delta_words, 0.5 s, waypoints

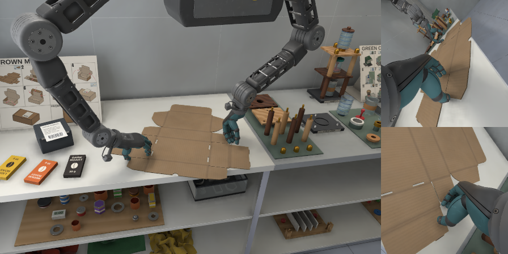R 212 741 1035, 22 88 -41, -42 47 78, 31, tips 15 21 124, 21 67 125, 4 68 124, -12 73 122. L -167 743 915, 7 94 34, -89 21 -41, 56, tips 7 -13 123, 21 -84 125, 4 -85 125, -12 -85 122. Base. Camera 762, 3 55 84, 100 -5 0

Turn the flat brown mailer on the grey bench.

R left 28 down 3 away 40 tipaway 0 open 17t500500500i501519501m499514503r500501500 L right 47 down 4 near 93 tipright 1 open 8t527508500i500500500m500500500r500500500 B500500500
